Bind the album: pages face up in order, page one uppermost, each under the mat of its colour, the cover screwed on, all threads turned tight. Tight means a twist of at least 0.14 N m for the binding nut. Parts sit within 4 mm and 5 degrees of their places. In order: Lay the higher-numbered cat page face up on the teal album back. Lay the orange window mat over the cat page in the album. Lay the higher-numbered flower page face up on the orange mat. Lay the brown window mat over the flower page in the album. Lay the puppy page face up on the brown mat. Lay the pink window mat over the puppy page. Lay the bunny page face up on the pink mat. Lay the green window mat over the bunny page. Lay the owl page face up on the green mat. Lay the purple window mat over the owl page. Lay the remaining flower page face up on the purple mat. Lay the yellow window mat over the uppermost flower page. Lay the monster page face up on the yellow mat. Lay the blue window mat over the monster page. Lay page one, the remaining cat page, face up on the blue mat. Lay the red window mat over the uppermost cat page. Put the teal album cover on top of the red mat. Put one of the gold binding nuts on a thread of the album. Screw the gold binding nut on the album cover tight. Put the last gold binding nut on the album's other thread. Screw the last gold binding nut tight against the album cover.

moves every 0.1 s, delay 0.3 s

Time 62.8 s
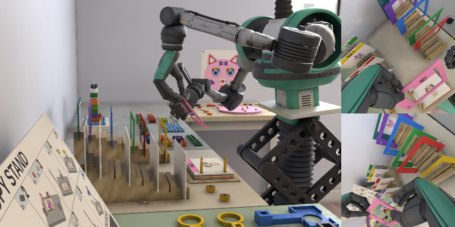C510 R509550569508489401424563487015t515532625i520562626m505561626r487562622l473564609e565561691 L509540530556582512582443506000t515459625i521445626m504447625r487448621l473450610e574505485

R501498486499500500500t500507500i501494500m499495500r500495500l500495500 Lt499486495i500509496r501501500
R502498490i500494500m500494500r500495500l500495500
R501499495t500506500i500494500m500494500r500494500l500495500
Rt500506500i500494500m500494500r500494500l500495500
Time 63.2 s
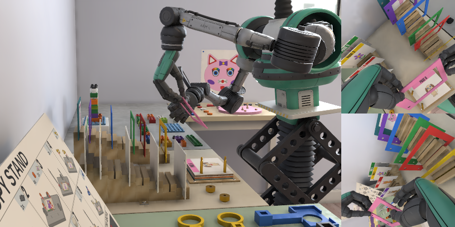C510 R508550563509485401424563484008t515535625i521559626m504558626r487559622l473562609e565563685 L509540530556582512582443506000t515459625i521446625m504447625r487448621l473450610e574505485

Rt500504498i500497499m500499499r500493500l500493500
Rt501510496i499496497m500499498 Lt499489497i499507498m501503499
Rt502515493i499495496m501498497r501497499 Lt500496499i500502499m500501499
Ri499494497r501497499 L499498500t500501500i500500499m500499500r500499500l500499500
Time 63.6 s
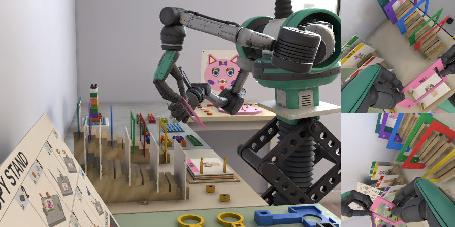C510 R509550562509485401424563484000t515539625i521553626m504553626r487553622l473555610e565564684 L509540530556582512582443506000t515460625i522446625m504447625r488449621l473450610e574505485

Rt501513495i500492497m500497499l500499500 L497496500t500502500i500500499r500498500l500498500
Ri500491497 L495493499t499502500i500499500m500498500r500497500l500497500
R502501501501500498500 L491488497500500501500t499502500i500498500m500497500r500497500l500497500
R504503501502500496500 L486485493500500503500t499506499i500495500m500494500r500493500l500495500
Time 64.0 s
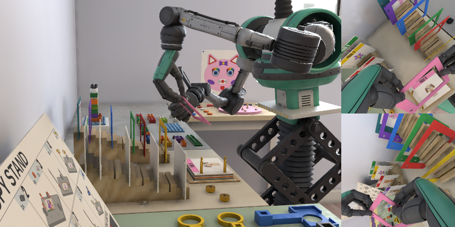C510 R509550562509485402424563484000t516541623i521555625m504553624r487551622l473552609e565564684 L508540530556582512582443506002t516461625i522443625m504446625r488448621l473449610e573505485

R507507502504501491500 L477489483498499507500t500506499i500494500m500494500r500493500l500488500
R510511502506501487500e504502498 L469495472497499513500i499497500r500494500l499491500
R512512502507501485500e502502497 L465501466496498516500l500494500
R513512502508501484500e502502496 L465505463496498517500
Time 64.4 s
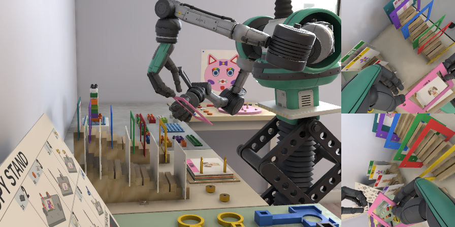C510 R510552562507488401429569486000t516541624i522554625m504553625r487550622l473551609e566565683 L501535526552584512584447507012t515466624i522439625m504441625r488441621l472442610e570503487

R512512502508501484500e502502495 L466507463495498517500
R512511501507501485500e500501494 L467506464495498518500
R512512502507501485500e499502494 L467507464495498518500
R512513502507501485500e498502494 L466507464495498518500
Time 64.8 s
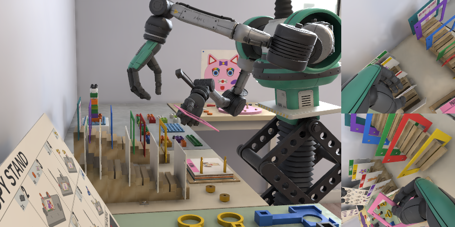C510 R515557563503497400446584496000t516541624i522554625m504553625r487550622l473551609e567565682 L485537511531595507594469511015t515468624i521438625m504439625r488438621l472436610e572504486

R511513502508501485500 L465507464495498518500
R511513502508501485500r501497498 L465507464496498518500
R510517501506501486500 L467507466496498517500
R508520501505501489500 L469508469496498516500
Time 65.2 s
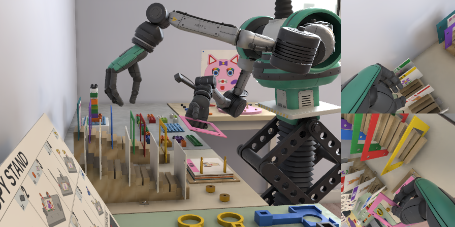C510 R520563564502507400467594506000t516541624i522554625m504553625r487550622l473551609e567566679 L470540495506600501599494515015t515468624i521438625m504439625r488438621l472436610e573506485

R505519501503500493500t500513496r500499499 L474510478497499512500
R503515501502500497500 L481511487498499507500
R501509501501500499500 L489507494
R500502500
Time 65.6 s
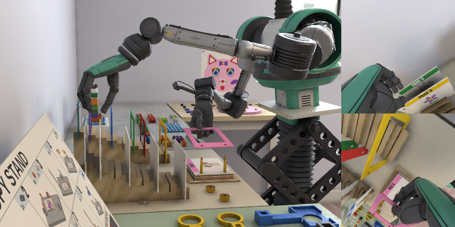C510 R524572564502514401483598513000t516541624i522554625m504553624r488550621l473551609e568567677 L456543482485599496597515517015t515468624i521438625m504439625r488438621l472436610e571509487

hold
hold
R501504500496502501500 L499505499
R502508500493504502500 L498510499
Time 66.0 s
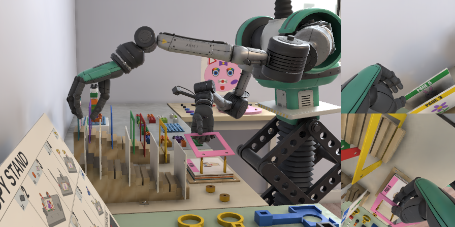C510 R524574564502515401484598514000t516541624i522554625m504553625r488550621l473551609e568567677 L453545481483598495597518517015t515468624i521438625m504439625r488438621l472436610e569510488

R502508501495504501500 L499513500e499502501
R501504501 L500513500501500500500t500498500i500502500m500503500r500502500l500504500
R501504500 L500511500t500496500i500504500m500505500r500504500l500506500
R501506500 L499510500t500496500i500504500m500505500l500506500
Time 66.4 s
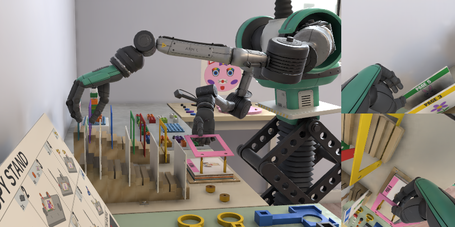C510 R524576564498509400483598509000t516541624i522554625m504553625r488550621l473551609e573568679 L453549481483598495597518517015t515468624i521438625m504439625r488438621l472436610e569511488

R500509500 L499506500t500496500i500504500m500505500r500504500l500506500
R500511500 Lt500496500i500504500m500505500r500504500l500506499
R500513500 Lt500496500i500504500m500505500r500504500
R500513501 L500499500t500496500i500505500r500504500
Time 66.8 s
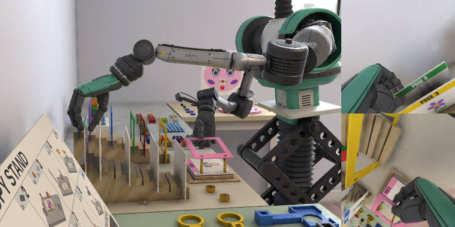C510 R524579564498509400483598509000t516541624i522554625m504553625r488550621l473551609e574568680 L453553480483598496597518517006t515464624i521443625m504444625r488442621l472443610e569512489

R500509500502500500500 Lt500499500m500501499r500505500
R500505500504500501500 Lt500494498i500502499m501502498r500506500l500503500
Lt501488496i500503498m501504498r500501500
Lt502484494i500504497r500502499
